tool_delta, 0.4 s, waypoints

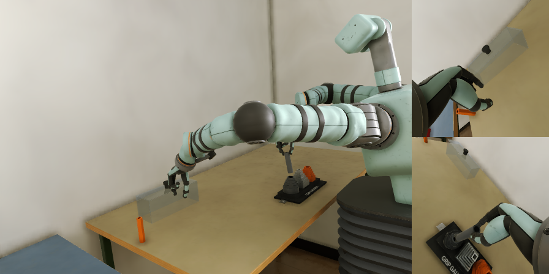R 280 334 1196, 8 98 -19, -84 17 51, 8, tips 13 25 104, 13 52 105, 5 38 53. L -118 387 995, 0 100 1, 77 0 -63, 19, tips 13 -17 104, 13 -61 105, 6 -36 63. Base. Camera 507, -2 20 98, 100 8 0

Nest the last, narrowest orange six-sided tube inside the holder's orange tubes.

R500500500500500500492t500507498i501493498m500500500 L364452508499499472501t500500500m500500500 B500500500
